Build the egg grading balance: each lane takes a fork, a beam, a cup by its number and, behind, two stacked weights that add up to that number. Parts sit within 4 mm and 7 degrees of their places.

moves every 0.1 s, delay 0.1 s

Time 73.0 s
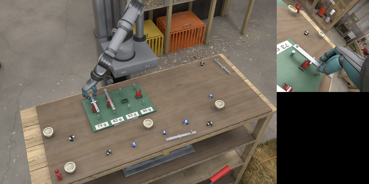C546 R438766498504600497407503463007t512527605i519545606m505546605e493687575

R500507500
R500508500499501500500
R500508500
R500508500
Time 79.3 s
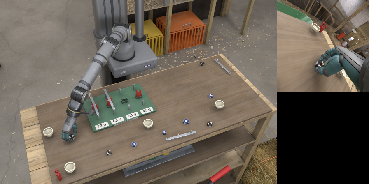C546 R418780452500600500440500420022t513523604i520556605m506558605e464717546

R519448555501525500500
R521448565501529499500t500510497m499494498
R522451570501532499500t500511497i499496499
R523461571501533499500t501512497i499495499m499493498e549461543
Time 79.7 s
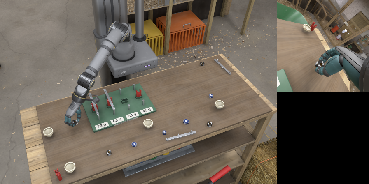C546 R424765467500600500423500436021t513523604i520556605m505558605e478699557

R523473572501533499500t501512497i499494499m500492497
R523485571502533500500
R522494569502532500500
R520503561502529500500
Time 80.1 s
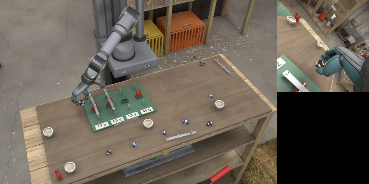C546 R432757491501600500405501469021t513523604i520556605m505557605e491690569

R517510551501524500500
R511513535501516500500
R507513521501510500500
R503509509t500511497i500496499m500494498
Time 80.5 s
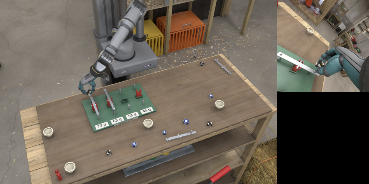C546 R436760504501600500401501488021t513523604i520556605m505557605e497688575

Rt500509498i500497499m500495498
hold
R500501500
Rt500509498
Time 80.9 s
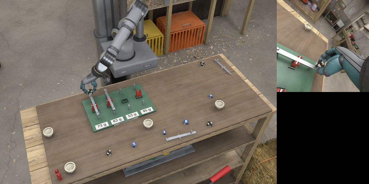C546 R436762505501600501400501491021t513523604i520556605m505557605e497689575

hold
hold
R499502499
R499504499501500499500
R499506499
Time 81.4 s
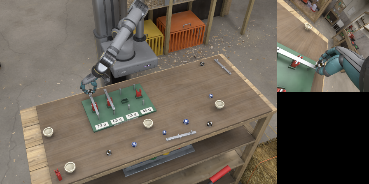C546 R436762505502600501400502491021t513523604i520556605m505557605e497689575

R499506499
R499507500500500500500
R499507500
R500508500
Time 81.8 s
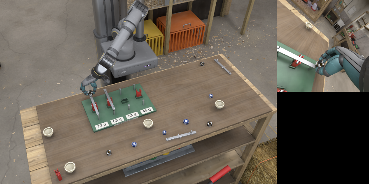C546 R436764505502600502400502491021t513523604i520556605m505557605e497690574

R500508500
R500508500
R500508500
R500508500
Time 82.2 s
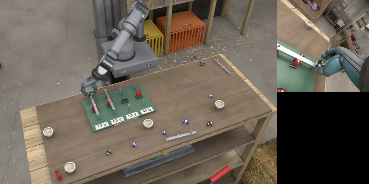C546 R436767505502600501400502491021t513523604i520556605m505557605e498690573

R500507499
R500505499
hold
hold
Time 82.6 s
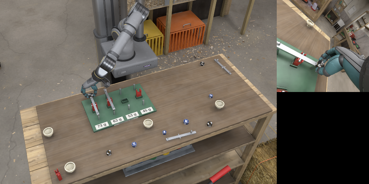C546 R436769505502600501400502491021t512523604i520556605m505557605e498691572

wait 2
Rt501506498i499498499m500497499
Rt500502500i500499500m500499500
Rt500499500i500501500m500501500
Rt500499500i500501500m500501500
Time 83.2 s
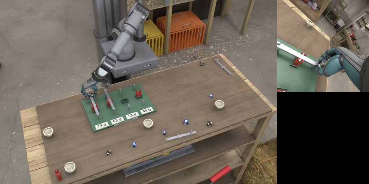C546 R436769505502600501400502491023t512521604i520556605m506558605e498691572

Rt500498500i500502500m500502500
R500498500t500498500i500503500m500503500
R500491500t500493500i500507500m500506500
R503483498500498500500
R514477492500492500500i500505500
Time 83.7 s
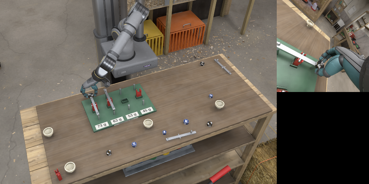C546 R436767505502600501400502491034t512516604i520562605m506563605e498690573

R529475484500485500500t500505500i500497500m500497500
R548481474500476500500m500495500
R564488465500469500500
R574495460500464500500t500501500i500501500m499500500
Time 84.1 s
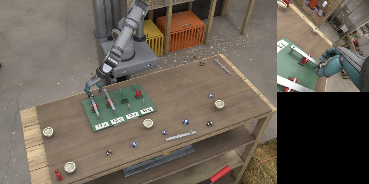C546 R448761499502600502404502471028t512520604i520560605m506560605e498688577

R579498458499461500500t501504499i500498500m500498500
R581499457499460500500t500501500i500499500
R581499457499460500500t500502500i500499500m500499500
R581499457499460500500t501507499i499497500m500497499
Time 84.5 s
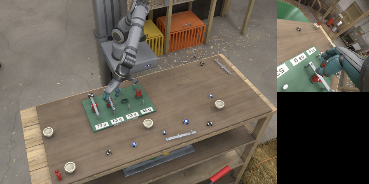C546 R472760486500600502423501436025t513522604i520559605m505559605e500688578

R581500457499460500500t501500500i500500501m500499500
R580500457499460500500t500504499i500498500m500497499
R581500457499460499500t499496501i501500500m500500501
R580501457499460499500i500499500
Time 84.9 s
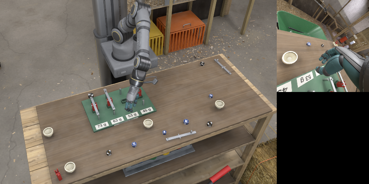C546 R496760473499600501456501410020t513525604i520557605m505557605e501692573

R580504457499460499500
R580514457499460499500t500498500
R579525457499460498500
R574537459499463498500
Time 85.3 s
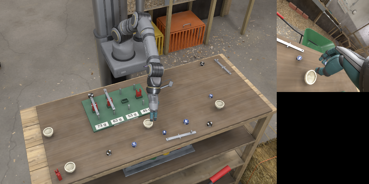C546 R521763461498600501497501400024t513521605i520557606m505558606e501702561

R565544463499467498500
R546540473499476498500
R527532483500485498500
R512520492
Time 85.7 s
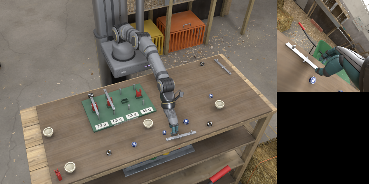C546 R539776451499600500527500404024t513521604i520557606m505558606e501722549

R504511496500497499500
hold
R500501499
hold
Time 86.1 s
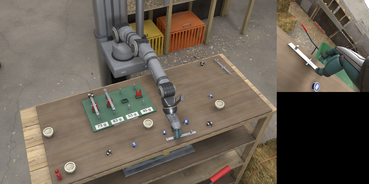C546 R539777450500600500528500404024t513521604i520557606m505558606e501726548

hold
R499503501
R499507501
R499514501
R499518500500499499500
